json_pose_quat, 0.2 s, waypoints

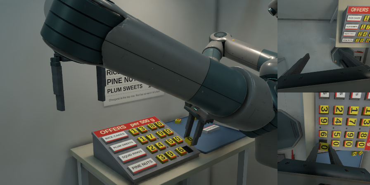R 448 -79 84, 30 -5 -95, 92 -26 30, 39. L 500 419 335, 0 0 -100, 0 -100 0, 128. Base. Camera -121 850 510, 67 -72 -20, -73 -68 -2
{"right": {"position": [0.448, -0.079, 0.084], "rotation": [0.113, 0.788, 0.597, 0.104], "gripper": 0.039}, "left": {"position": [0.500, 0.419, 0.335], "rotation": [0.001, 1.000, 0.000, -0.001], "gripper": 0.128}, "base": [0.000, 0.000, 0.000]}

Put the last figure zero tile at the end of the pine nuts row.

{"right": {"position": [0.451, -0.074, 0.060], "rotation": [0.117, 0.756, 0.636, 0.103], "gripper": 0.034}, "left": {"position": [0.500, 0.418, 0.335], "rotation": [0.000, 1.000, 0.000, 0.000]}, "base": [0.000, 0.000, 0.001]}
